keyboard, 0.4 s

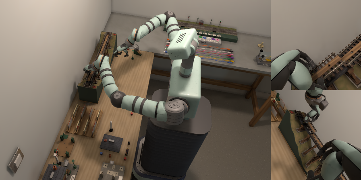R -21 1161 1268, 0 100 0, -100 0 -9, 27, tips 13 12 90, 13 67 91, 6 37 62. L -214 1211 1146, 3 99 17, 98 0 -18, 20, tips 14 -16 91, 14 -60 92, 5 -38 53. Base. Camera 1394, 5 76 64, 100 -7 0

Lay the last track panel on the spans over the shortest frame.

R> x1 L> s1 x15
